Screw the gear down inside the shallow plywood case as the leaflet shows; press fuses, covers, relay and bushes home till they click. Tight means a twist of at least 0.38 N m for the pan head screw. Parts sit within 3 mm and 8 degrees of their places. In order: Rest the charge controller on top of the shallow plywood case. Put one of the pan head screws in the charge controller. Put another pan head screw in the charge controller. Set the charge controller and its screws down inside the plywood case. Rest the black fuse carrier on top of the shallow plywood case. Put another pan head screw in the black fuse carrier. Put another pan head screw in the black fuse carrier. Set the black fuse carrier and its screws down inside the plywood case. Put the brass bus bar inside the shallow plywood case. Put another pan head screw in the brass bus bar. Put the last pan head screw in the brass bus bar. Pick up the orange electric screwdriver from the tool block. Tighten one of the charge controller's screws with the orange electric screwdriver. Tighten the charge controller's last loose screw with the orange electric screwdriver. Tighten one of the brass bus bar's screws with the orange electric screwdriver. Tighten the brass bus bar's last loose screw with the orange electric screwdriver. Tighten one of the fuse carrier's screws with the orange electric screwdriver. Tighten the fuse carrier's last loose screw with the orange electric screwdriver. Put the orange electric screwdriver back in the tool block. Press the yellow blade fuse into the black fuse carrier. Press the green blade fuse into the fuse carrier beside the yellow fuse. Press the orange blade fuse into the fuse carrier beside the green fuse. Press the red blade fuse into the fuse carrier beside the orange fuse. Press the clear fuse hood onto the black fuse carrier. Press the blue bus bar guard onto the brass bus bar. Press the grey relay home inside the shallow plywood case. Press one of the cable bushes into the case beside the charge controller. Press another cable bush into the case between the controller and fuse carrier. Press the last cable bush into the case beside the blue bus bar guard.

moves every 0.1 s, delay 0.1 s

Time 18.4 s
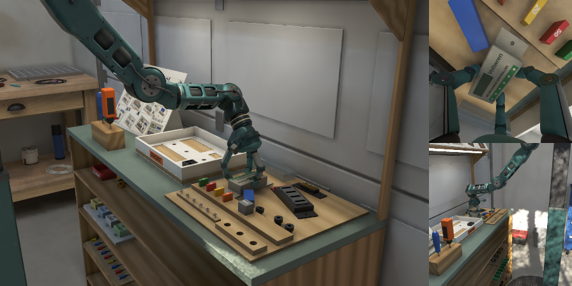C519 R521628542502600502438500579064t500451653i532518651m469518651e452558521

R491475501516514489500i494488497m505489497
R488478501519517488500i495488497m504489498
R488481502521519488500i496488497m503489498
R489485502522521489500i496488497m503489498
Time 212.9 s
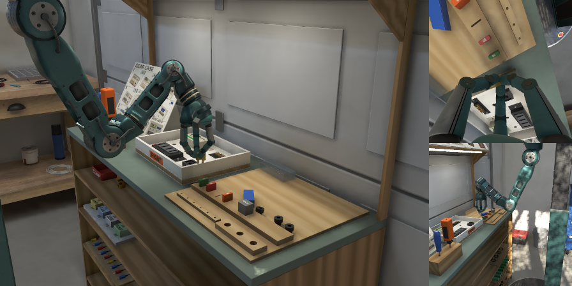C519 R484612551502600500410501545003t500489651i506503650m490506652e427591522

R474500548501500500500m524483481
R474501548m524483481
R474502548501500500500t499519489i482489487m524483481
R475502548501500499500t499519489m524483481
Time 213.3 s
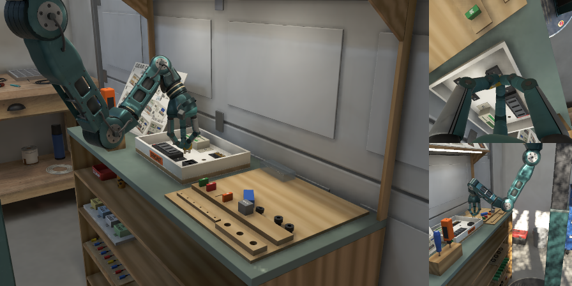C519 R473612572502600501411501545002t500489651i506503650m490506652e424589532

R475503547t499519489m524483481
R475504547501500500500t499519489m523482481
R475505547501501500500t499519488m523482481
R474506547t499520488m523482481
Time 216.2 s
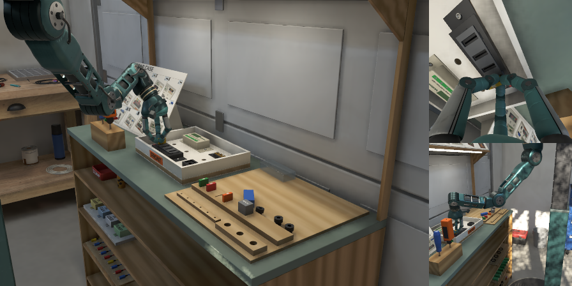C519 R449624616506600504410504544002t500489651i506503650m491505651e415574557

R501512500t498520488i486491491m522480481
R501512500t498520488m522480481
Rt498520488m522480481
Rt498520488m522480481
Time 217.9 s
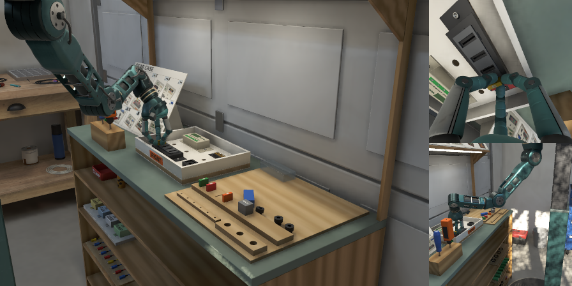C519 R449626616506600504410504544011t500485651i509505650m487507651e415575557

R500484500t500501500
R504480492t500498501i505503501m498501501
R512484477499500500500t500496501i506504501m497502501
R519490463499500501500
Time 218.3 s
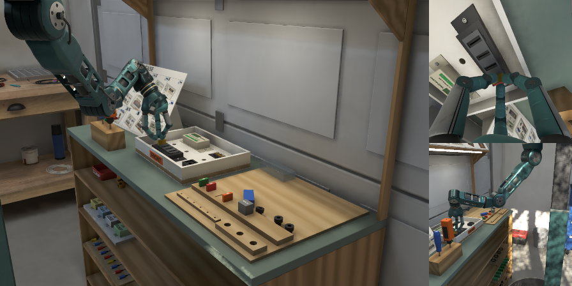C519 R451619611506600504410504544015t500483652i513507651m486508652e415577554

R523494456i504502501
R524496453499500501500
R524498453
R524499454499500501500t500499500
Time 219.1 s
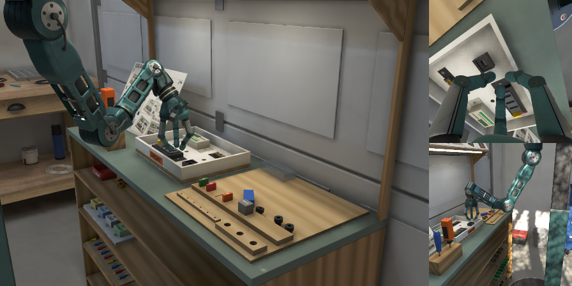C519 R472616571503600502410502544021t500481652i516509652m484509652e422590530

R524502454
R524503454499500501500
R524504454
R522506456499500501500
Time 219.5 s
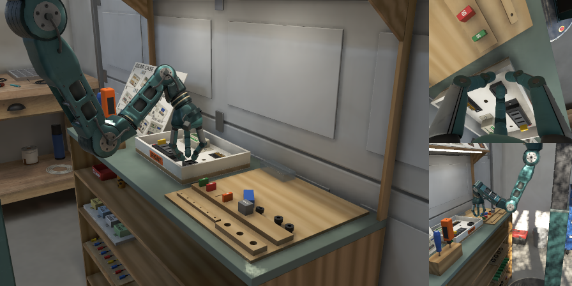C519 R482618551501600501410500544021t500481652i516509652m484509652e423593520

R520507461
R515509469499500500500
R510510479
R506509489
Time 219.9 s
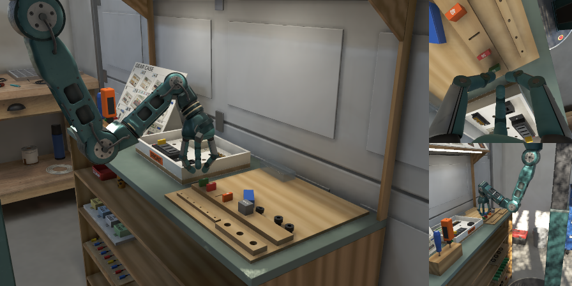C519 R489621537500600501410499544021t500481652i516509652m484509652e424594514

hold
hold
hold
R500507500499500500500
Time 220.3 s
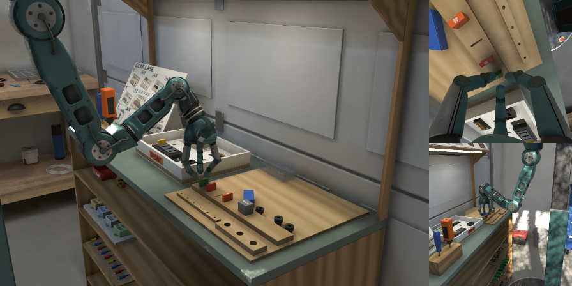C519 R490623536500600500410500544021t500481652i516509652m484509652e423594513

R500514500t500502500i498499500m502499500
R500515500t500504500i496498500m504498500
R500512500
Rt500504500i496498500m504498500
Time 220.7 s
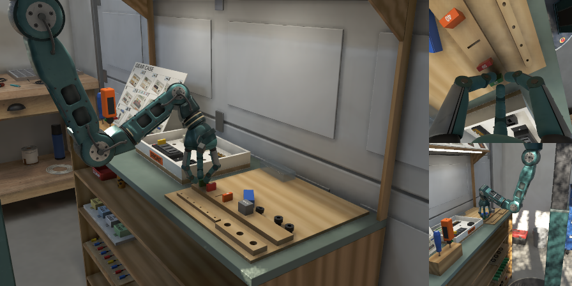C519 R490628536500600499410500544015t500484652i514508652m487508652e422595512

R499502500t500504500i496498500m504498500
Rt500504500i496498500m504498500
R500500500t500499500i496498500m501500500
Ri498499500
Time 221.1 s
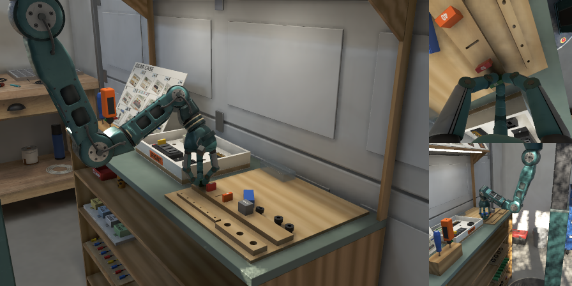C519 R489629536500600499410500544009t500486653i510506653m489507653e421595512

Rt500508496i491495494m511494494
Rt500517492i482489487m520488487
Rt500522488i476486481m526485480
R500499500i478487483
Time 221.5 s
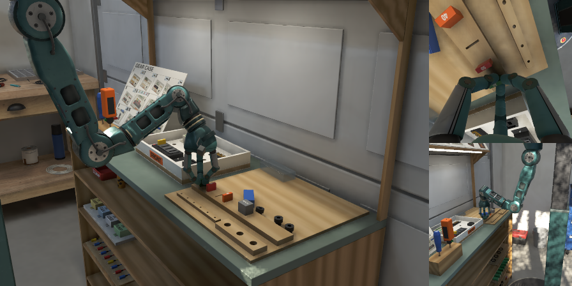C519 R490629536500600499410500544004t500488651i507504651m491505652e421595512

R500493500t500517490i481489486m522487484
R500486501t500513493i486492491m518490488
R498478505
R495473511t500514493
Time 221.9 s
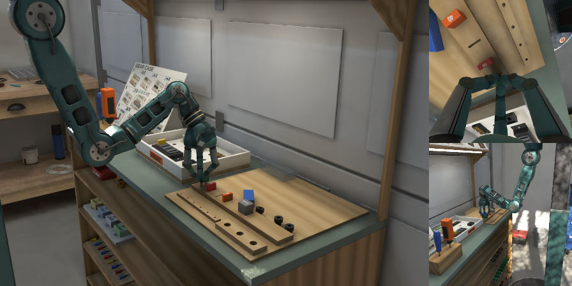C519 R489623537500600500410500544004t500488652i507504651m491505652e423594513

R488474524
R482479536500501500500t500515492i485492490m519489487
R479485544500501499500t500514492i486492491m518489488
R477492546t500516491i484491489m520488486
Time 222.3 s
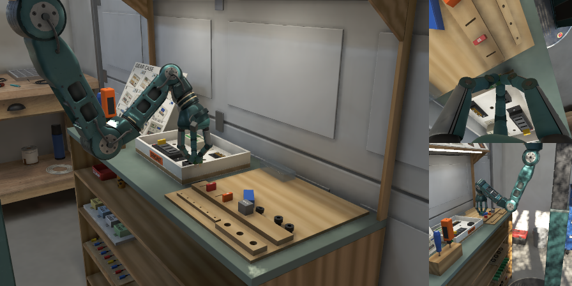C519 R483614551501600500410501544004t500488652i507504651m491505652e425592521

R476497547501500500500t500514492i486492491m518489488
R477499547
R477502546501501500500i486493491
R477504547501501499500t500515492i485492490m519489487
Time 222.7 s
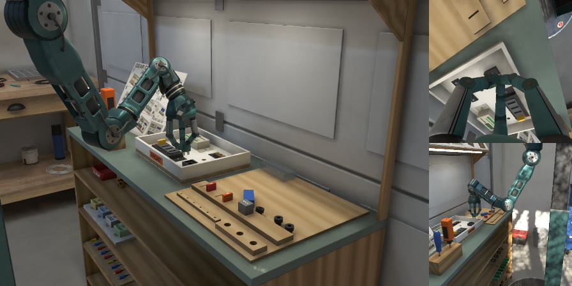C519 R472613571502600500411502545004t500488652i507504651m491505652e423589532

R477505547t500514492i486493491m518489488
R477505547
R477506546501500500500t500516491i484491489m521488486
R478507545t500518489i482490487m523486483
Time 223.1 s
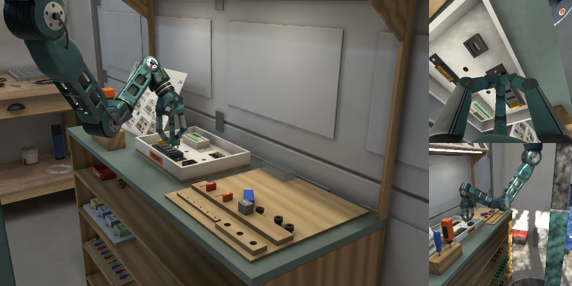C519 R462616591503600500411503545004t500488652i507504651m491505652e420584543

R480507541501500499500t500520488i480489485m525485481
R482506536i480489485
R486505528
R491504519502500500500i480489486
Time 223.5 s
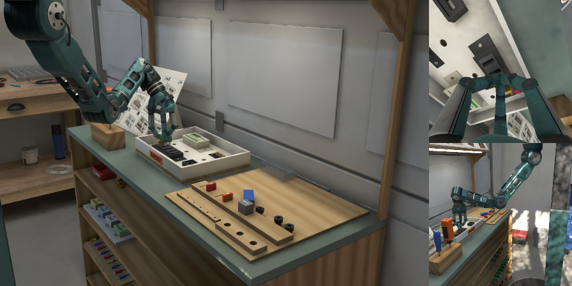C519 R454619607504600501411503546003t500488651i506504650m491505652e418577553

R495502509t500518490i483491489m523487484
Rt500514492i487494492m518489487
R500499500i487494492
Ri487494492
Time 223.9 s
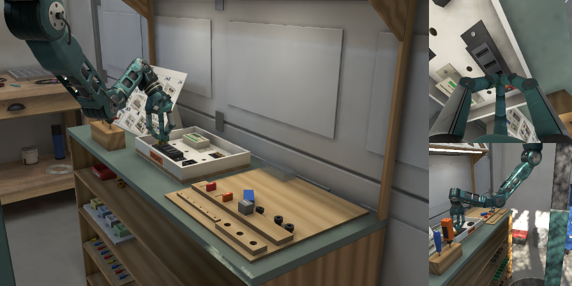C519 R453619610504600502411503546004t500488651i507504651m491505652e417576555

R501501500i487494492
R500505500500500499500
R499509500500500498500
R499510500
R500508500
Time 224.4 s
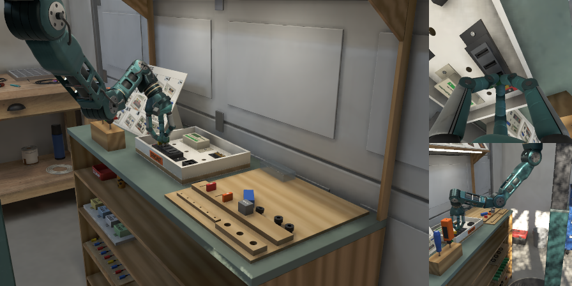C519 R453622610506600502411504546004t500488651i507504651m491505652e416577554

R500505500i487494492
Rt500516491i486493491m520488486
Rt500518490i484492489m522487484
Rt500520488i481491487m524486482
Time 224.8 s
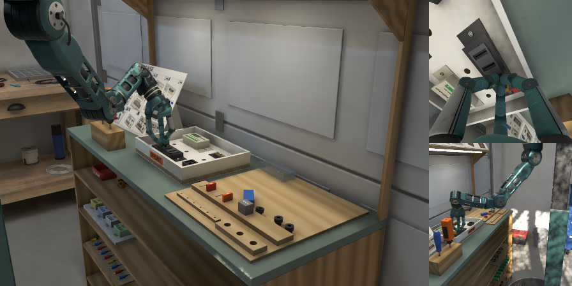C519 R453623610506600502411504546003t500488651i507504651m491505652e416577554

Ri480490486m525485480
R501504500i480490487
R501507500i481490487m525485481
R500509500i481490487
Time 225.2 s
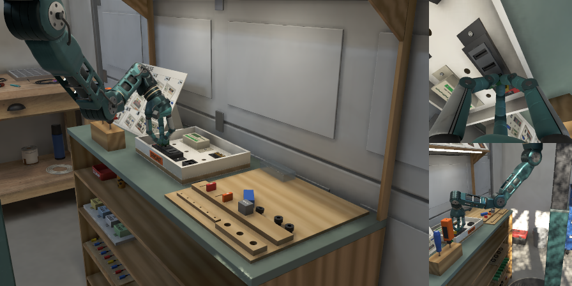C519 R453623610506600502411504546003t500488651i506504651m491505651e416577554

R500510500t500520488i481491487
R501511500499500500500i481491487
R501512500i481491487
R501512501i481491487
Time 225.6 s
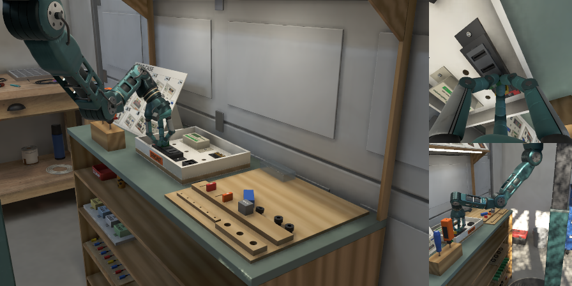C519 R453625610507600503411505546003t500489651i506504651m491505651e416577554

Rt500519489i478487483m524486482
hold
hold
R501505501
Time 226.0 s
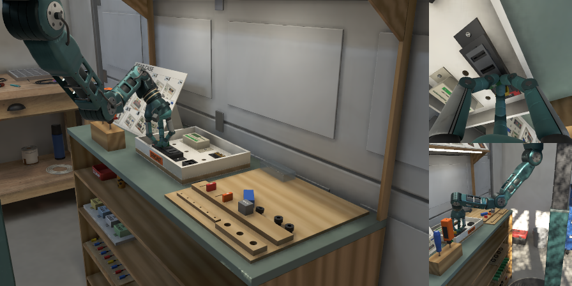C519 R453625610507600503411504546003t500488651i506504651m491505651e416577553

R500501500t500515492i483490488m519489487
R500500500t500505497i494497496m507496496
Rt500499500i501500500m499500500
Rt500499500
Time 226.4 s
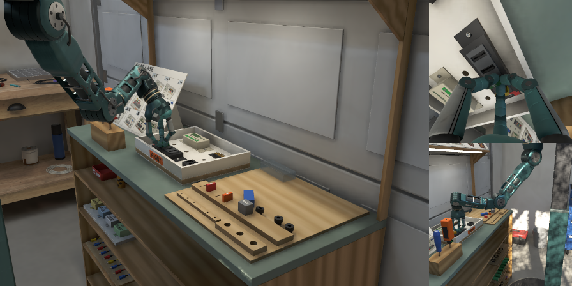C519 R453625609506600502411504546004t500487652i507504651m491505652e416578553

Rt500499500i501501500m499501500
Rt500498500i502501500m498501500
Ri502501500m497502500
Rt500498499m497502500
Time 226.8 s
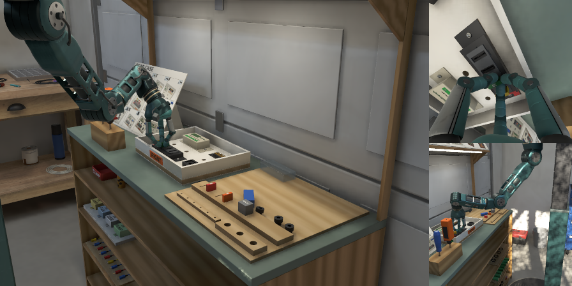C519 R453625609506600502411505546009t500484652i509505651m490506651e416577553

Rm496502500
Rt500501500
R500499501m496502501
R500489501
R501480502t500500501i503501502m494503503
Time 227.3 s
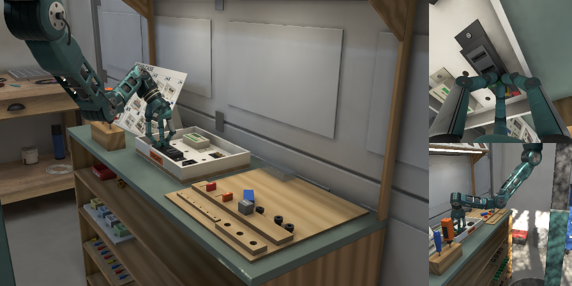C519 R453625609506600502411505546010t500485652i510506651m488507650e416577554

R506482504499500503500t500501500i499499500m501500500
R510489505498501506500t500508496i490494494m511494495
R509495504498501505500t500501500i501501500m503498500
Rt500505498i495497497m506497497
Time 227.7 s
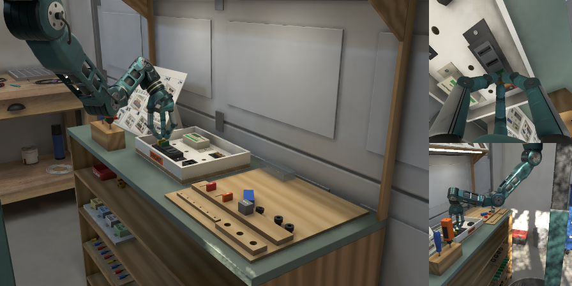C519 R455618611501600500411501546003t500489650i506503649m490506650e420572558

Rt500497502i506504503m497502503
hold
hold
hold
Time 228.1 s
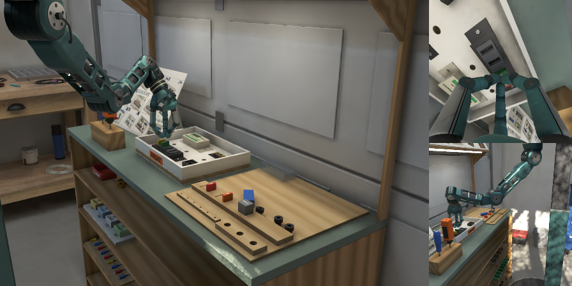C519 R456618611500600500411500546009t500487652i511506652m489507652e420572558

R500501500t500504501i497498501m504498500
R500502500
Rt500505500i496498500m504497500
Rt500506500i495497500m504497500
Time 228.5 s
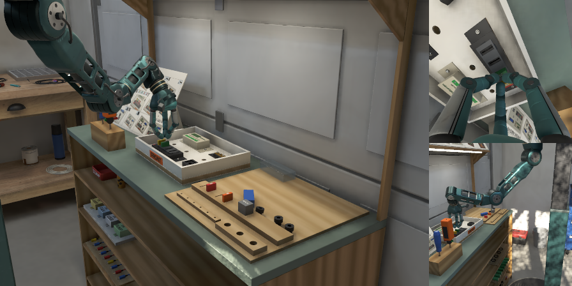C519 R456618611500600500411500546004t500490653i509505653m491505652e420572558

R500503499t500505500i495497500m504497500
R500506499t500503499i496498498m504498498
R500508500t500506497i493496496m507496496
R500508500i493496496
